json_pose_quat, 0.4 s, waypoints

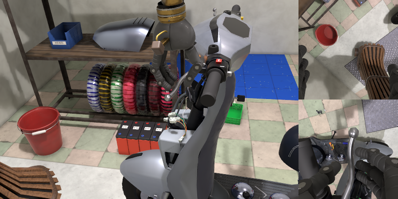R 508 -710 1037, 5 -5 -100, -59 80 -7, 23, tips 0 -21 145, 23 20 147, 0 20 147, -23 20 146. L 435 373 1162, 0 0 -100, 0 -100 0, 126, tips 0 76 145, 23 -74 147, 0 -74 147, -23 -74 147. Camera 155 -1190 1363, 41 74 -53, 84 -53 -8
{"right": {"position": [0.508, -0.710, 1.037], "rotation": [0.014, -0.312, 0.949, -0.032], "gripper": 0.023, "thumb": [0.000, -0.021, 0.145], "index": [0.023, 0.020, 0.147], "middle": [0.000, 0.020, 0.147], "ring": [-0.023, 0.020, 0.146]}, "left": {"position": [0.435, 0.373, 1.162], "rotation": [0.002, 1.000, 0.001, -0.001], "gripper": 0.126, "thumb": [0.000, 0.076, 0.145], "index": [0.023, -0.074, 0.147], "middle": [0.000, -0.074, 0.147], "ring": [-0.023, -0.074, 0.147]}}

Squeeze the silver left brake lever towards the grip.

{"right": {"position": [0.517, -0.721, 1.052], "gripper": 0.024, "ring": [-0.023, 0.019, 0.146]}, "left": {"rotation": [0.001, 1.000, 0.001, 0.000]}}
